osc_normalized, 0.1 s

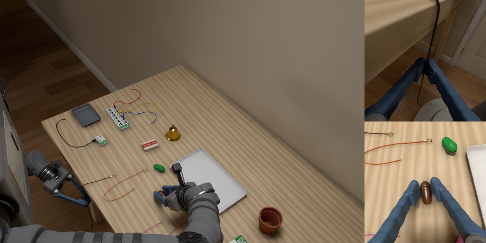R 477 4 825, -22 68 -70, 95 31 0, 21. L 233 149 698, 60 -72 -35, -77 -64 0, 0. Camera 231 -620 1830, 31 64 -70, 92 -39 5

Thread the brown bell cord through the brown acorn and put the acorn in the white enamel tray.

[0.000, 0.000, 0.000, 0.000, 0.000, 0.000, 0.99, 0.000, 0.000, 0.000, 0.000, 0.000, 0.000, 1.00]
